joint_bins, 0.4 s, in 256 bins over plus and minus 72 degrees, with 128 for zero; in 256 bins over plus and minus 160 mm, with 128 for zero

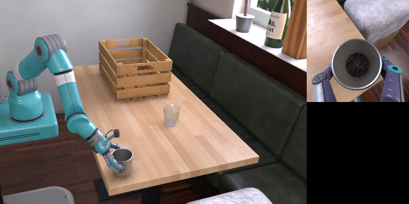R joints 62 42 118 118 35 -76, 367 -380 813, 63 -33 -70, -46 -89 0, 68, tips 0 -44 122, 10 38 123, -10 39 123. Torso joints 495. Camera 76 -1326 1600, 34 81 -47, 93 -36 6

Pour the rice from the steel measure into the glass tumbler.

122 113 129 109 116 164 130 128 128 128 128 128 128 128 128 128 128
